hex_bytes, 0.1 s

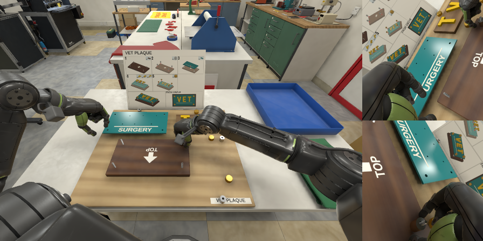R 7 485 369, 0 100 0, -64 0 77, 17, tips 15 25 124, 15 69 126, 6 43 70, -10 40 61, -22 40 56. L -275 369 337, 0 100 -1, -57 -1 -82, 17, tips 15 -25 125, 15 -69 125, 6 -44 74, -10 -40 66, -21 -39 60. Base. Camera 533, 0 70 71, 100 0 0

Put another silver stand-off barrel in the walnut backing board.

800800800800800800D268008008008008008008008008008057FC80C8057FE817800800800800800800D35800800800800800800800800800800800800800800800800800800
